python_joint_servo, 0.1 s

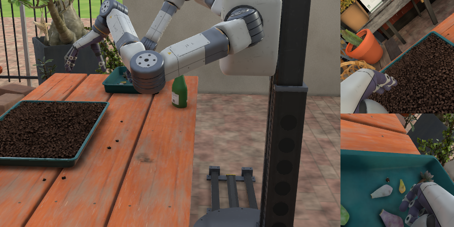R joints -65 130 21 106 48 -54 130, 517 -429 14, -1 0 -100, 61 -79 -1, 24, tips 16 19 106, 16 74 107, 6 44 75, -10 40 66, -22 39 60. L joints 68 32 -55 106 43 -97 55, 595 122 224, 0 0 -100, -100 0 0, 96, tips 15 12 123, 21 -106 124, 4 -106 125, -13 -107 122, -28 -104 102. Torso joints 641. Base. Camera 198 1652 594, 7 -94 -33, -100 -7 0
right.servo_j([-1.137, 2.275, 0.362, 1.849, 0.844, -0.944, 2.266])
right.gripper.move(0.024)
right.move_thumb(0.016, 0.019, 0.106)
right.move_index(0.016, 0.074, 0.107)
right.move_middle(0.006, 0.044, 0.075)
right.move_ring(-0.010, 0.040, 0.066)
right.move_little(-0.022, 0.039, 0.060)
left.servo_j([1.185, 0.554, -0.954, 1.843, 0.756, -1.699, 0.955])
left.gripper.move(0.096)
left.move_thumb(0.015, 0.012, 0.123)
left.move_index(0.021, -0.106, 0.124)
left.move_middle(0.004, -0.106, 0.125)
left.move_ring(-0.013, -0.107, 0.122)
left.move_little(-0.028, -0.104, 0.102)
torso.move(0.641)
base.move(0.000, 0.000, 0.000)

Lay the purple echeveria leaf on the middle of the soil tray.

right.servo_j([-1.158, 2.314, 0.331, 1.831, 0.829, -0.910, 2.321])
right.gripper.move(0.025)
right.move_thumb(0.017, 0.019, 0.106)
right.move_index(0.016, 0.074, 0.108)
right.move_little(-0.021, 0.039, 0.059)
left.servo_j([1.187, 0.554, -0.953, 1.843, 0.757, -1.701, 0.954])
torso.move(0.640)
